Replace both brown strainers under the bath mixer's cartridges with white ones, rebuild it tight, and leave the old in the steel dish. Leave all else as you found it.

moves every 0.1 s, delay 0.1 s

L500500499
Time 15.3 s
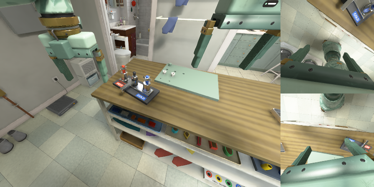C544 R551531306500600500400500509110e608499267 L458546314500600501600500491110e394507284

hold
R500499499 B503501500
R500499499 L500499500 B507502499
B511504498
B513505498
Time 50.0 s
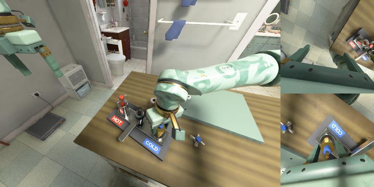C544 R520594295500600500406500467049e591524291 L416547322500600501600500491110e375514266

R500499500501554499500e501514503
R499500499500556499500
R500500499501556500500
R500499500501556500500
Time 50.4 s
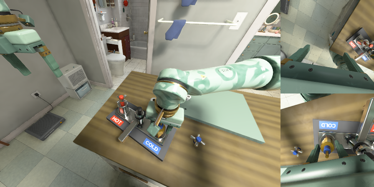C544 R520593294500600499410501543049e591529292 L416546322500600501600500491110e375514266

R500500499501556500500
R500500500501556500500
R500500500501556500500
R500500499501556500500
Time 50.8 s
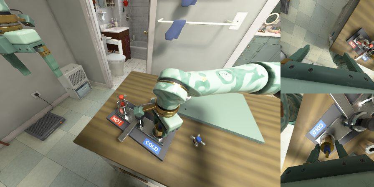C544 R520593295500600500470500595049e592533292 L416546322500600501600500491110e375514266

R500500499501556499500e500517501
R500500499501556499500
R500500499501556500500
R500500499501556500500
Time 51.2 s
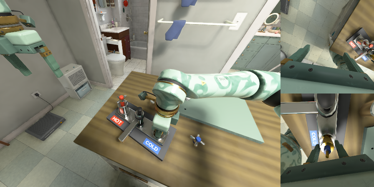C544 R520594295500600500550500587049e592540293 L416547322500600501600500491110e375514266

R500499500501556500500
R499499500501556500500
R499500500501556500500e497519500
R500500500501556500500
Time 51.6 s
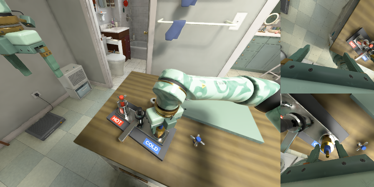C544 R520594295500600500597500522049e592547293 L416547322500600501600500491110e375514266

R500500499501555499500
R500500499501555499500
R500500499501556500500e498511500
R500500500501556500500e500504500
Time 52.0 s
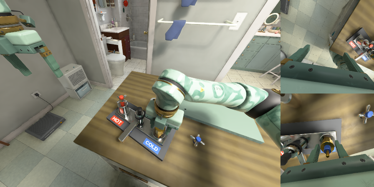C544 R520594295500600500583500444049e590554293 L416547322500600501600500491110e375514266

R500500500500556500500e500501500
R500499499501556500500e500498500
R500499499501556500500
R500499500501552500500
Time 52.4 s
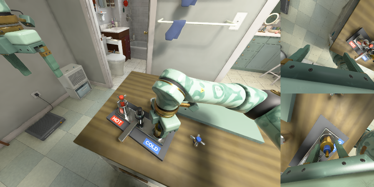C544 R520594295500600500516500401049e590555293 L416546322500600501600500491110e375514266

R500500500500533500500
R500500499500512500500
R500500499500502500500
R500500499500500500460
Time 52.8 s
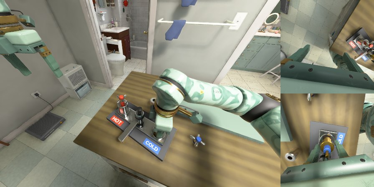C544 R520594295500600500476500403049e589558293 L416546322500600501600500491110e375514266

R500500499500500500460
R500499500500500500460
R500499499500499500490
R500499499500499500490
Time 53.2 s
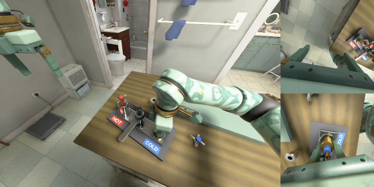C544 R520594295500600500475500403039e589558293 L416546322500600501600500491110e375514266

R500499499500500500490
hold
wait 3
R500499499499478500500
R500499499499455500500
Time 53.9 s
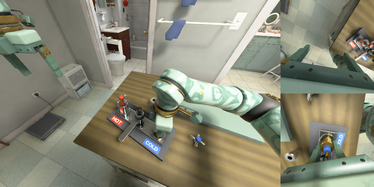C544 R520594295500600500479500402039e589558292 L416546322500600501600500491110e375514266

R501499499499445500500
R501499499499445500500
R501499500499445499500
R501499500499445499500
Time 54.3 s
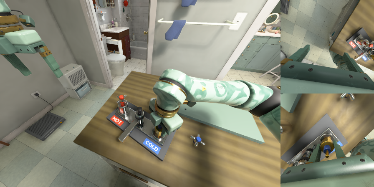C544 R520594295499600501555501416039e591551293 L416546322500600501600500491110e375514266

R501499500499445499500
R501499500499445499500
R501499500499445499500
R501499500499445499500
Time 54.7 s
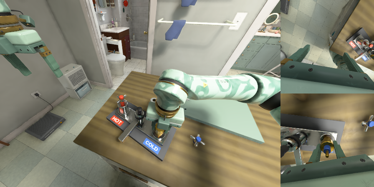C544 R520594295499600501598501482039e592544293 L416546322500600501600500491110e375514266

R501499501499445499500
R501499501499445499500
R501499501499445499500
R500499501499445499500
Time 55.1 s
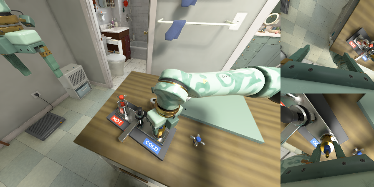C544 R520594295500600500581500559039e593537293 L416546322500600501600500491110e375514267

R500499501499445500500
R500499500499445500500
R500499500499445500500
R500499500499445500500
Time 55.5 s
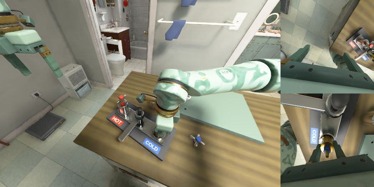C544 R520594295500600500513500599039e592531292 L416546322500600501600500491110e375514266

R500499500499445500500
R500499500498445500500
R500499500498444500500
R500499500498444499500
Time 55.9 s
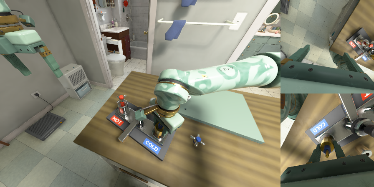C544 R520594295500600501437499578039e591526292 L416546322500600501600500491110e375514266

R501499499498445499500
R501499499499445499500
R501499499499445499500
R501499499499448499510
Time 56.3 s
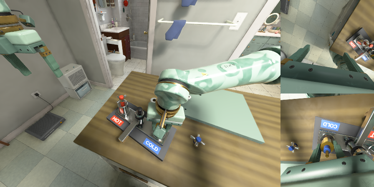C544 R520593295499600501400499508039e591522291 L416546322500600501600500491110e376514266

R501499499499467499500
hold
hold
R500500500500504499500
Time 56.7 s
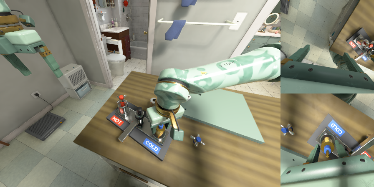C544 R520593295500600500405500469049e590519290 L416546322500600501600500491110e375514266

R500500500500523500500
R500500499500544500500
R501499499501554500500
R501499500501556499500
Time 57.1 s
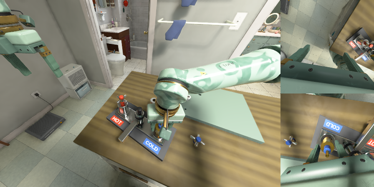C544 R520593295500600500401500511049e590521291 L416546322500600501600500491110e375514266

R500500500501556500500
R499500500501556500500
R500500499500556500500
R500500499501556500500e502514502
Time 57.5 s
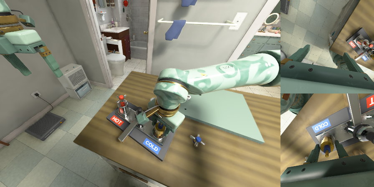C544 R520593295500600500440500580049e591524291 L416546322500600501600500491110e375514266

R500500499501556500500
R500500499501556500500
R500500500501556499500
R500499500501556499500
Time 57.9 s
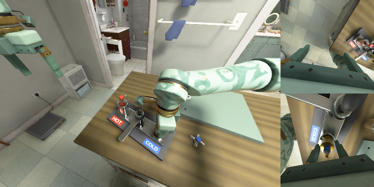C544 R520594295500600500518500598049e592530292 L416547322500600501600500491110e375514266

R500499499501557500500
R500500499501557500500
R500500499501556500500
R500500500501556500500
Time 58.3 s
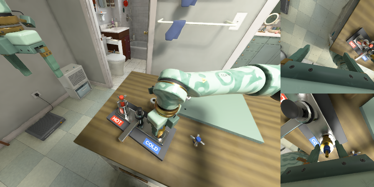C544 R520594295500600500585500552049e592535293 L416547322500600501600500491110e375514266

R500500500501556500500
R500500499500556500500e499518501
R500499499500556500500
R500500500501556499500
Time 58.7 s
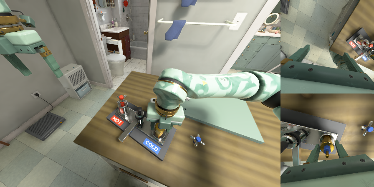C544 R520593295500600500596500473049e592542293 L416547322500600501600500491110e375514266

R499500500501556499500
R499500499501556500500
R500499499501556500500
R500499499501555499500e496519500
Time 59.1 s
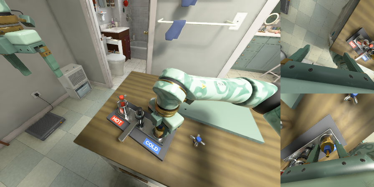C544 R520593295500600500545500411049e592548293 L416546322500600501600500491110e375514266

R500500500501556499500
R500500500501552500500
R500500500500533500500
R500500499500512500500
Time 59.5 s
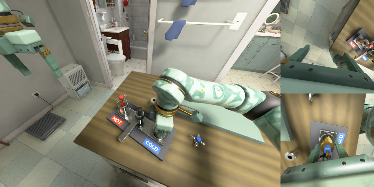C544 R520593295500600500471500404049e590556293 L416546322500600501600500491110e375514266

R500500499500502500500
R500499499500500500460
R500499499500500500460
R500499500500499500461
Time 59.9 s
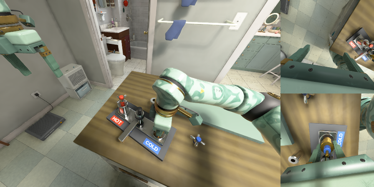C544 R520593295500600500466500406039e590557293 L416546322500600501600500491110e375514266

hold
hold
hold
R500499500500477500500
R500499500500454500500
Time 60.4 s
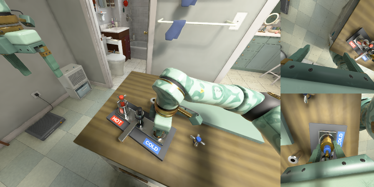C544 R520593295500600500467500406039e590557293 L416546322500600501600500491110e375514266

R500499500499445500500
R501499500499444500500
R501499500499444500500
R501499500498443500500
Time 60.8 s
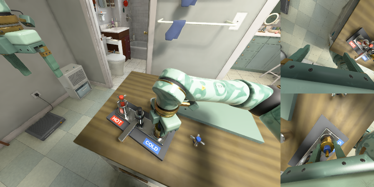C544 R520593295500600501538501408039e591550293 L416546322500600501600500491110e375514266

R501499500498443500500
R501499500498444499500
R501499500499444499500
R501499500499444499500
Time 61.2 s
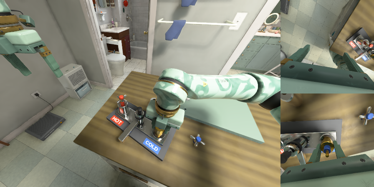C544 R520593295499600500594501466039e592543293 L416546322500600501600500491110e375514266

R501499500499443499500
R501499500499443499500
R501499500499444499500
R501499500499444499500
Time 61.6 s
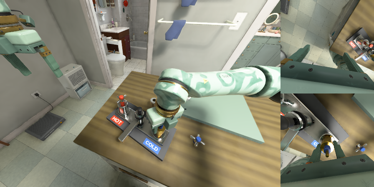C544 R520593295499600501589500546039e593536293 L416546322500600501600500491110e375514266

R501499500499443499500
R501499500499443499500
R501499500499444499500
R501499500499444499500
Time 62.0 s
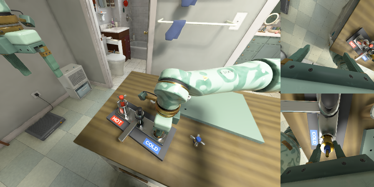C544 R520593295499600501526500597039e592530292 L416546322500600501600500491110e375514266

R501499500499443499500
R501499500499443499500
R501499500499444499500
R501499500499444499500
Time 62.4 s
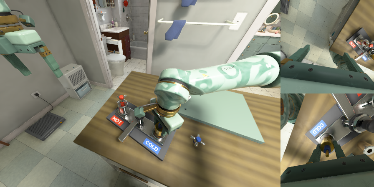C544 R520593295499600501446499584039e592525291 L416546322500600501600500491110e375514266

R501499500499443499500
R501499500499443499500
R501499500499444499500
R501499500499448498510
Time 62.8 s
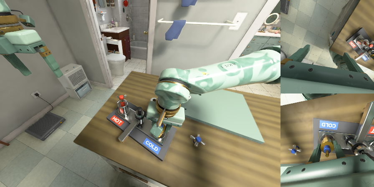C544 R520593295499600501402499518039e591521290 L416546322500600501600500491110e375514266

R501499500499466498500
hold
hold
R502499500500500499500
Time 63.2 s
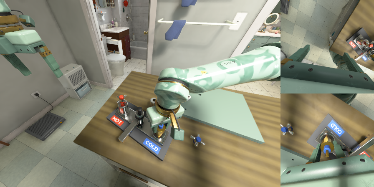C544 R520593295499600500405499468039e590519290 L416546322500600501600500491110e375514266

hold
R500500499500504499500
R500500499500523499500
R500500499500544500500
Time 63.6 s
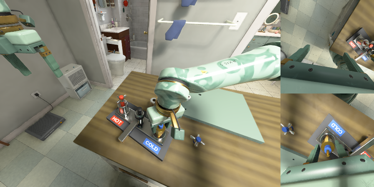C544 R520593295500600500405500469049e590518290 L416546322500600501600500491110e375514266

R500500500500555500500
R500500500501556500500e501513503
R500500499501557499500
R500499499501557499500
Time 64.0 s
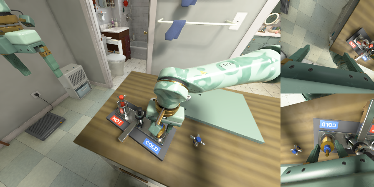C544 R520593295500600500408500540049e591522291 L416546322500600501600500491110e375514266

R500499499501556500500
R500500499501556500500
R500500500501557500500
R500500500501557500500
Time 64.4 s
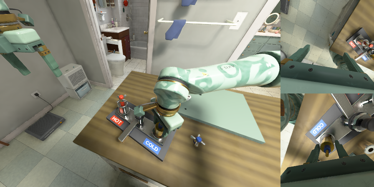C544 R520592295500600500467500595049e591526292 L416546321500600501600500491110e375514266

R500500499501556500500
R500500499501556500500
R500499499501557500500
R500499500501557499500e499516502
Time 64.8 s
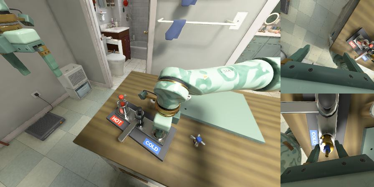C544 R520592295500600500548500588049e592531292 L416546321500600501600500491110e375514266

R500500500500556499500
R500500499501556500500
R500500499501556500500
R500500500501556500500
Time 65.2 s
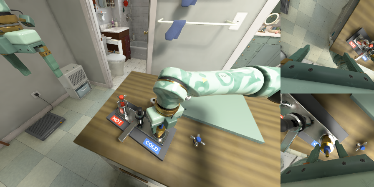C544 R520593295500600500597500524049e592538293 L416546322500600501600500491110e375514266

R500500500501557499500
R500500499501557499500
R499500499501556500500
R500500499501556500500
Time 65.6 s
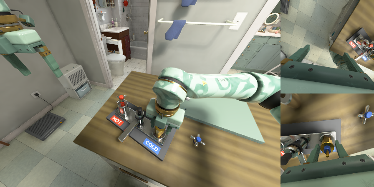C544 R520593295500600500583500444049e592544293 L416546322500600501600500491110e375514266

R500499499501556500500
R500499499501556500500
R499500500501556500500e495520499
R500500500500553500500
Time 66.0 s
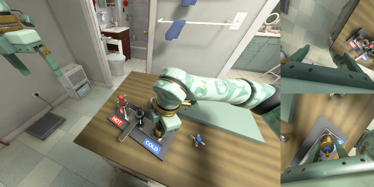C544 R520593295500600500515500401049e591551293 L416546322500600501600500491110e375514266

R500500499500534500500
hold
hold
R500500500500500500460
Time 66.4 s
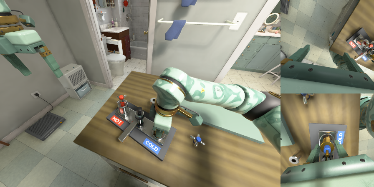C544 R520593295500600500465500406049e590556293 L416546322500600501600500491110e375514266

R500499500500500500460
R500499500500500500460
R500499500500499500490
R500499500500499500490
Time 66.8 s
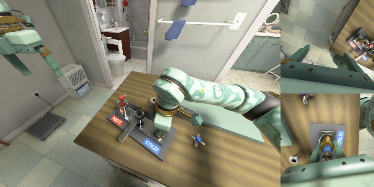C544 R520593295500600500465500406040e590556293 L416546322500600501600500491110e375514266

R500499500500500500490
hold
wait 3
R500499500500478500500
R500499500500455500500
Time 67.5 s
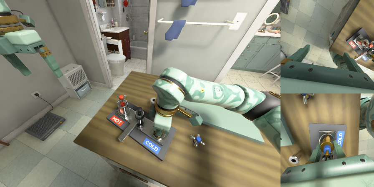C544 R520593295500600500465500406040e590556293 L416546322500600501600500491110e375514266

R501498500499445500500
R501498500499444500500
R501497500499445500500
R501497500499445500500
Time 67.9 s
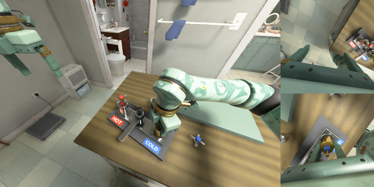C544 R520593295500600500535500406040e591550293 L416546322500600501600500491110e375514266

R501497500499444499500
R501497500499444499500
R501497500499444499500
R501497500499444499500
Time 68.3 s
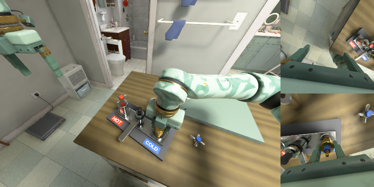C544 R520593295500600501592501461040e592542293 L416546322500600501600500491110e375514266

R501497500499445499500
R501497500499445499500
R501497500499444499500
R501497500499444499500
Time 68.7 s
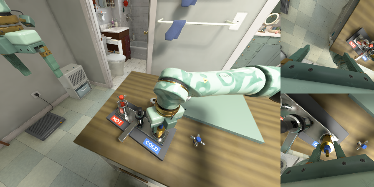C544 R520593295500600500592500539040e593536293 L416546322500600501600500491110e375514266

R501497500499444500500
R501497500499444500500
R501497500499444500500
R500497500499445500500
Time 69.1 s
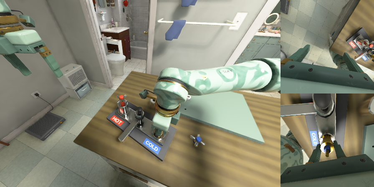C544 R520593295500600500535500594040e592530292 L416546322500600501600500491110e375514266

R500497500499445500500
R501497500499444500500
R501497500498444500500
R501497500498444500500
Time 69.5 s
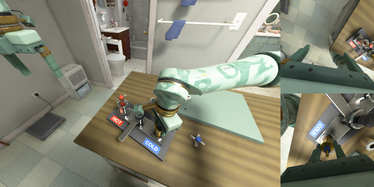C544 R520593295500600501457499590040e591525291 L416546322500600501600500491110e375514266

R501497500498444500500
R501497500499444499500
R501497500499445499500
R501498500499448499500
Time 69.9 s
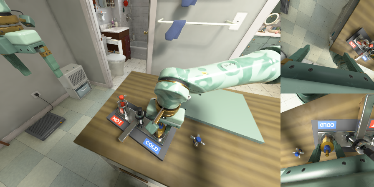C544 R520593295500600500405500530040e591521290 L416546322500600501600500491110e375514266

R501499500499467500500
R500499499500488500500
hold
R500499499500500500500
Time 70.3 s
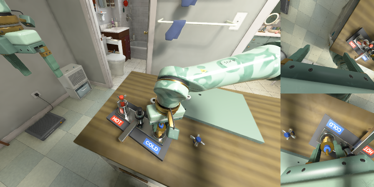C544 R520592295500600500402500481040e590518290 L416546322500600501600500491110e375514266

hold
hold
R500492499
R500483499
